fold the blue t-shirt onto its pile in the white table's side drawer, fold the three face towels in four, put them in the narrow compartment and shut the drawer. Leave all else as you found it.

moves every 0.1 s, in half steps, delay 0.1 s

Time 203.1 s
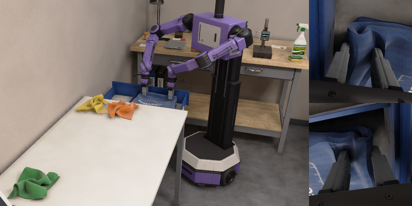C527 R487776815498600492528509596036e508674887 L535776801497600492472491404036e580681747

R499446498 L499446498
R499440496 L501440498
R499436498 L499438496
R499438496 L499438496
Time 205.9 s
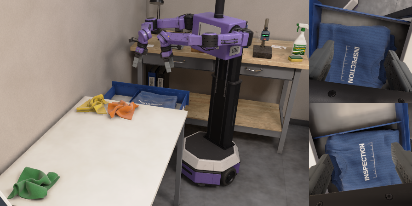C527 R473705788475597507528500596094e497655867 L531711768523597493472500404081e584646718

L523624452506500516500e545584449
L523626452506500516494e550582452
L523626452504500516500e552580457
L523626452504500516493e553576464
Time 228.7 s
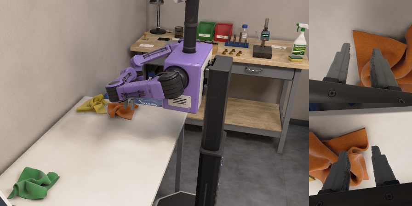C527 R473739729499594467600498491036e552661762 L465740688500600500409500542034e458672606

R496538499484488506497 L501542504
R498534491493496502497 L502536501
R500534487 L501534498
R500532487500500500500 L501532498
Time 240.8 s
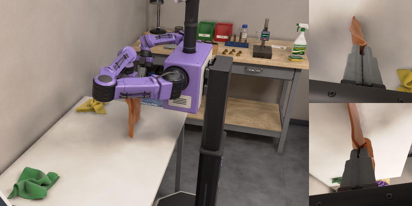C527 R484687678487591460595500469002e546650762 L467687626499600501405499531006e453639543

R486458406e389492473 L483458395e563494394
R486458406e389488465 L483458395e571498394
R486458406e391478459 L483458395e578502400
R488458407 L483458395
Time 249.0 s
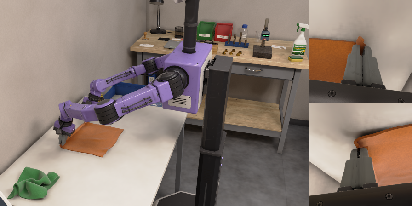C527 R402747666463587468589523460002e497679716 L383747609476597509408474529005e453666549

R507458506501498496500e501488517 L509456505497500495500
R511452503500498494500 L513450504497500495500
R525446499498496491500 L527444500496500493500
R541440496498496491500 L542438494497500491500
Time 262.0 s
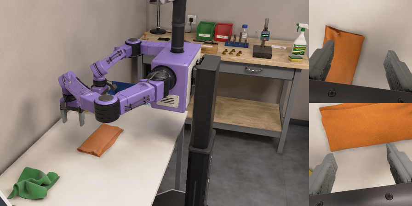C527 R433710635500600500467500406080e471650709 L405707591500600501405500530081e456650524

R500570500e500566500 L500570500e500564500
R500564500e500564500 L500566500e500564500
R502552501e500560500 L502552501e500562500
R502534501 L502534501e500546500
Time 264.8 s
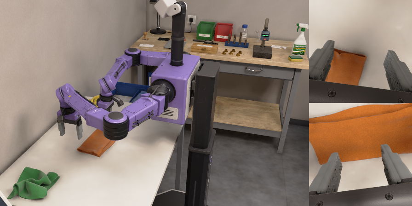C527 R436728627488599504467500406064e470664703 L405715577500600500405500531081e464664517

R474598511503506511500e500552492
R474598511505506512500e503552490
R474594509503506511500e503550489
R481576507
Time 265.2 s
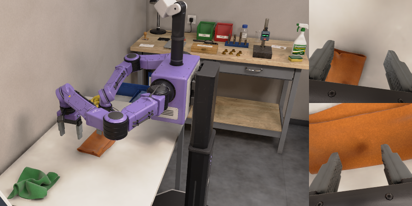C527 R433741628484598507464500407064e470670702 L405715576500600500405500531081e464664517

R488554505
R495534503501500504500
R499526502
R502524501
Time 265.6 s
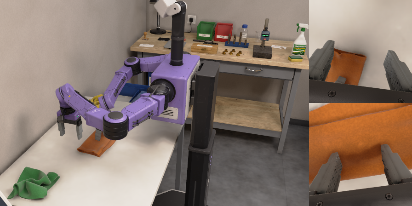C527 R431749629481598507463500407064e471675701 L405715576500600500405500531081e464664517

R500522500 L500500500
R500516500
hold
hold
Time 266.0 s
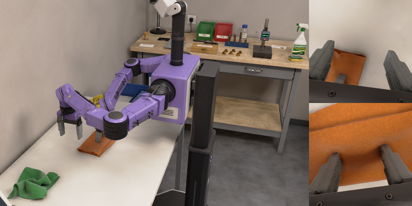C527 R431752629480598508463500407064e471676700 L405715576500600500405500531081e464664517

hold
R500502500500500500490
R500502500500500500490
hold
hold
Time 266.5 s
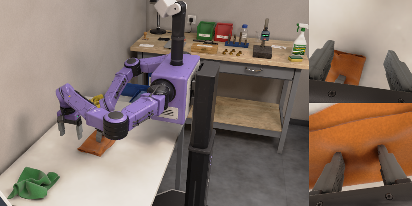C527 R431752628480598508463500407054e471676700 L405715576500600500405500531081e464664517

R499502502500500500490
R499502502500500500490
R499502502500500500504
hold
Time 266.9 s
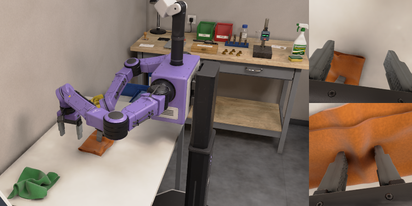C527 R431752629480598508463500407048e471676700 L405715576500600500405500531081e464664517

R499502502500500500490
R500502500500500500490
hold
hold
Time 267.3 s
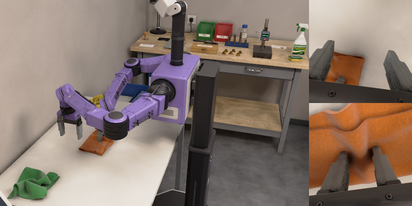C527 R431752629480598507463500407038e471676700 L405715576500600500405500531081e464664517

R499502502500500500490
R499502502500500500490
hold
R499502502500500500503
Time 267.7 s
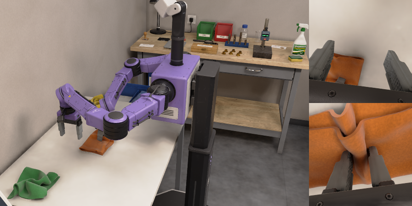C527 R431752629480598507463500407029e471676700 L405715576500600500405500531081e464664517

R499502502500500500494
hold
hold
hold
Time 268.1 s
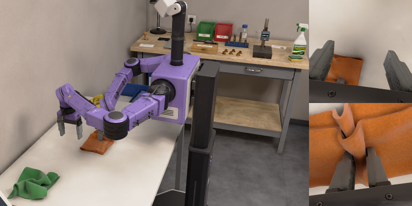C527 R431752629480598507464500407023e471676700 L405715576500600500405500531081e464664517

R500502500500502500490
R500502500500502500490
hold
hold
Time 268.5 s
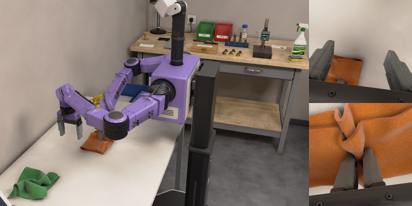C527 R431752629480598507463500407015e471676700 L405715576500600500405500531081e464664517

R500504500501500498493
R500504500501500498493
hold
R499504502500500500500
hold
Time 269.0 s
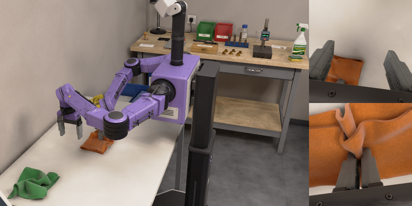C527 R431752629481598508463500407011e471676700 L405715576500600500405500531081e464664517

R499504502500500500490
hold
hold
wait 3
R500486500e501500504
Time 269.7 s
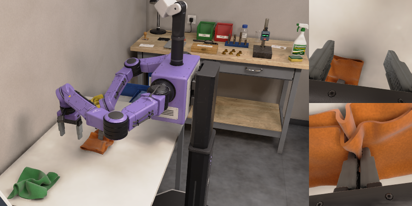C527 R431752629481598507463500407009e471676700 L405715576500600500405500531081e464664517

R500470500500498500500
R500456500
R499448502
R500444500
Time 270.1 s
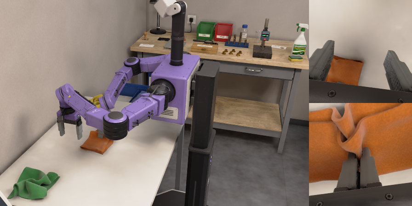C527 R431748629481598507464500407008e471675701 L405715576500600500405500531081e464664517

R500442500500498500500e498470508
R500432500e498466508
R500420500500496500500e498462508
R500412500500496500500e498456508
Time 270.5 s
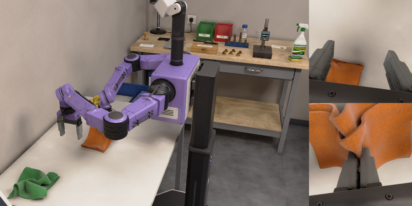C527 R431739629480598507465499407008e470670702 L405715576500600500405500531081e464664517

R500406500500494500500e500450506
R502406501e501448504
R502406501500494500500e501450502
R500406500e503452503
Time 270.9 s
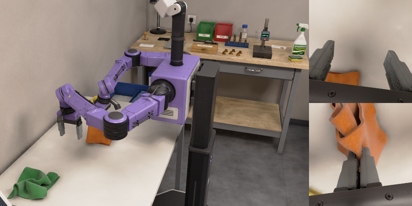C527 R431723629480598506467499406008e470661704 L405715576500600500405500531081e464664517

R500410500501494498500e505454504
R500432500e503464497
Re502478499
hold
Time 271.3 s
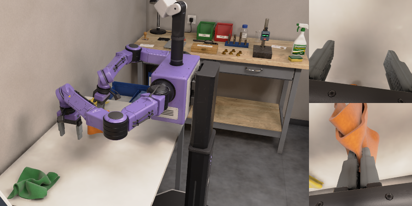C527 R431713629481598506469499405008e471656704 L405715576500600500405500531081e464664517

hold
hold
hold
hold
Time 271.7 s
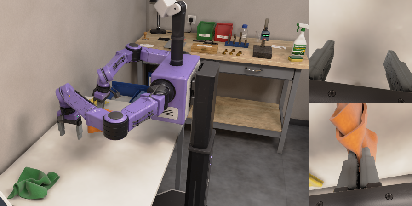C527 R431711629481598506469500405008e471655704 L405715576500600500405500531081e464664517

hold
hold
hold
hold
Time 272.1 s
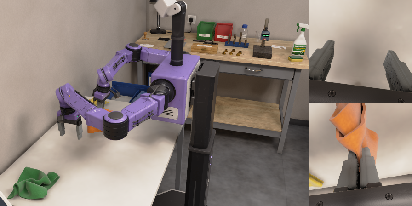C527 R431711629481598506469500405008e471655704 L405715576500600500405500531081e464664517

hold
hold
hold
hold
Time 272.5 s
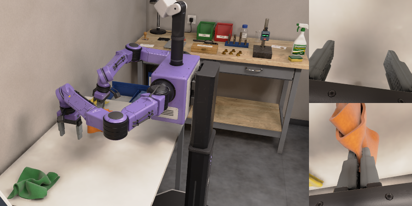C527 R431711629481598506469500405008e471655704 L405715576500600500405500531081e464664517

hold
hold
hold
hold
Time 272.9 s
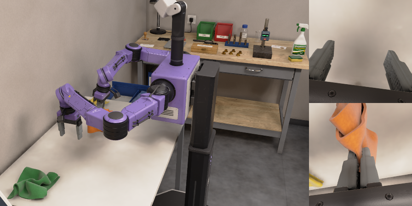C527 R431711629481598506469500405008e471655704 L405715576500600500405500531081e464664517

hold
hold
hold
hold
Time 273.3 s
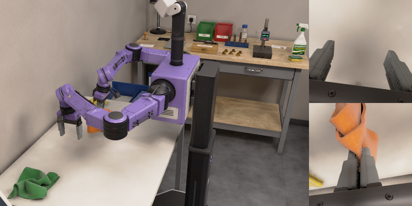C527 R431711629481598506469500405008e471655704 L405715576500600500405500531081e464664517

hold
hold
R514498538
R528496573e516496578
R541496606e527494611
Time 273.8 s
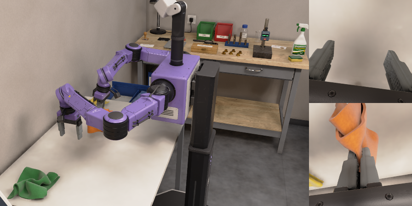C527 R431711630481598506469500405008e472654708 L405715576500600500405500531081e464664517

R547496621e537494620
R550496626e545498620
R548496625e554498619
R549496623e563504617
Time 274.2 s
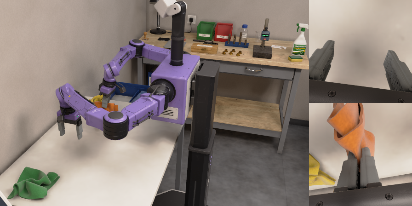C527 R438711648480598505469499405008e478654726 L405715577500600500405500531081e464664517

R549496623e571504611
R550496626e581506608
R550496626e590506604
R550496626e598510598
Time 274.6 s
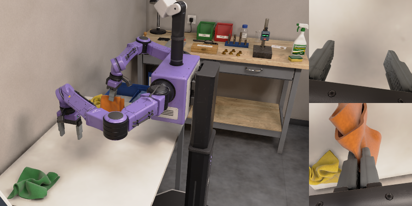C527 R445710667480598505469499405008e489655743 L405715576500600500405500531081e464664517

R550496626e605514590
R549496623e614518586
R548496625e623518578
R548496625e628520568
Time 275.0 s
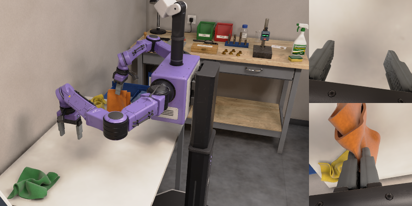C527 R452709685480598505469499405008e506657757 L405715576500600500405500531081e464664517

R548496625e635522559
R540500623504498499500
R531502620
R523504620507500498500
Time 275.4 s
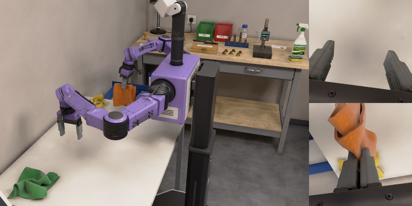C527 R459709704480598506469499405008e526660766 L405715577500600500405500531081e464664517

R519506618507500498500
R516506620507500498500
R517506618507500498500
R517506618507500498500
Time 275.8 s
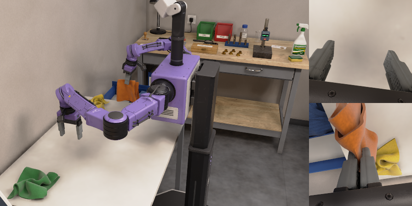C527 R461710722481598508470502405008e541662768 L405715576500600500405500531081e464664517

R517504618507500498500
R515504617507500498500
R515504617507500498500
R516506615507500498500
